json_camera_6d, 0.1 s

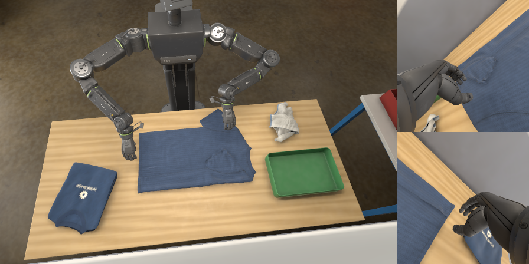R -334 111 1192, -1 44 90, 10 89 -44, 31, tips 13 18 104, 18 61 105, 4 61 105, -10 61 102, -23 62 92. L 149 -41 1272, -1 44 90, -19 -88 43, 30, tips 13 -18 104, 18 -61 105, 3 -60 106, -10 -61 102, -23 -63 92. Base. Camera 1320, 1 -44 -90
{"right": {"position": [-0.334, 0.111, 1.192], "rotation": [0.995, -0.085, 0.057, 0.102, 0.893, -0.438], "gripper": 0.031, "thumb": [0.013, 0.018, 0.104], "index": [0.018, 0.061, 0.105], "middle": [0.004, 0.061, 0.105], "ring": [-0.010, 0.061, 0.102], "little": [-0.023, 0.062, 0.092]}, "left": {"position": [0.149, -0.041, 1.272], "rotation": [-0.982, 0.166, -0.094, -0.190, -0.882, 0.430], "gripper": 0.030, "thumb": [0.013, -0.018, 0.104], "index": [0.018, -0.061, 0.105], "middle": [0.003, -0.060, 0.106], "ring": [-0.010, -0.061, 0.102], "little": [-0.023, -0.063, 0.092]}, "base": [0.000, 0.000, 0.000]}

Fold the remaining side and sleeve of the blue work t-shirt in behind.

{"right": {"position": [-0.337, 0.096, 1.225], "rotation": [0.995, -0.085, 0.056, 0.101, 0.893, -0.438], "gripper": 0.031, "thumb": [0.013, 0.018, 0.104], "index": [0.018, 0.061, 0.105], "middle": [0.003, 0.061, 0.105], "ring": [-0.010, 0.062, 0.102], "little": [-0.023, 0.062, 0.092]}, "left": {"position": [0.147, -0.057, 1.305], "rotation": [-0.989, 0.130, -0.076, -0.150, -0.889, 0.432], "gripper": 0.031, "thumb": [0.012, -0.017, 0.104], "index": [0.018, -0.061, 0.105], "middle": [0.003, -0.061, 0.106], "ring": [-0.010, -0.061, 0.102], "little": [-0.023, -0.062, 0.092]}, "base": [0.000, 0.000, 0.000]}
